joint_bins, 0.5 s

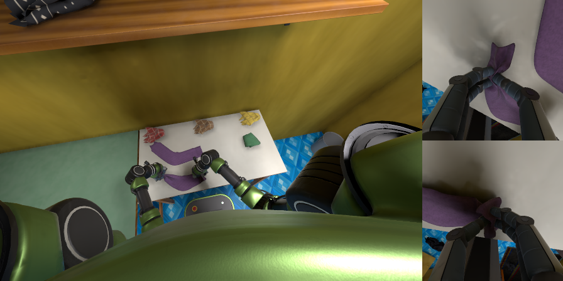R joints -33 -11 97 39 -78 99, 317 12 42, 0 0 -100, 32 -95 0, 0, tips 0 -9 145, 12 4 147, -12 6 146. L joints 21 -18 103 40 -76 99, 361 257 42, 0 -1 -100, 61 -79 0, 0, tips 0 8 144, 12 -6 146, -12 -6 146. Torso joints 740. Base. Head -11 63. Camera 94 -12 945, 45 -9 -89, -19 -98 0

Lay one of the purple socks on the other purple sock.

137 146 128 127 114 140 1 128 128 128 128 128 128 128 128 128 119 157 122 125 110 144 0 128 128 128 128 128 128 128 128 128 128 128 128 128 128 128
